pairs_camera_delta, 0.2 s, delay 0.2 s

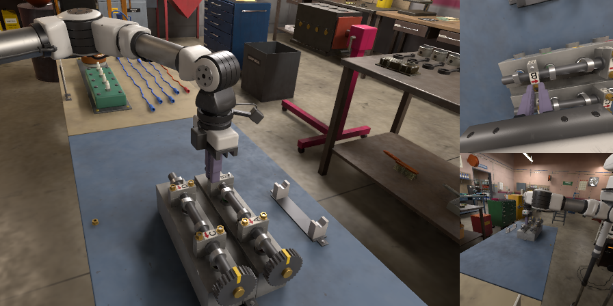R -36 46 697, -6 85 52, 48 48 -73, 10. Base. Camera 530, 6 -85 -52

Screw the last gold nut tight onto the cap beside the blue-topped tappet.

position x=-1 y=+0 z=+1 rotation rx=+0.1 ry=+0.6 rz=+0.6 grip=+23 | base forward=+0 left=+0 turn_left=+0.0
